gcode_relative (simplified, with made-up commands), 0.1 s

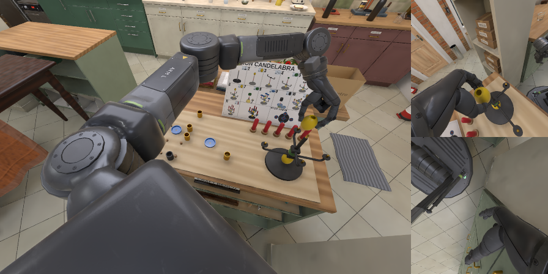R 38 -296 735, -86 -17 -48, 50 -9 -86, 96, tips 15 -12 123, 24 105 124, 6 106 125, -10 40 66, -21 39 60. L 528 40 1098, -26 -7 -96, -25 97 0, 34, tips 15 -22 124, 23 -71 126, 6 -71 125, -10 -43 56, -22 -42 51. Base. Head 44 53. Camera 44 51 1465, 43 42 -80, 69 -72 0

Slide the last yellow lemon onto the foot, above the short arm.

T1 G91 G1 X0.2 Y-0.3 Z-0.2
T2 G91 G1 X3.6 Y-4.2 Z1.2 A0.0 B0.2 C0.2 S18.9
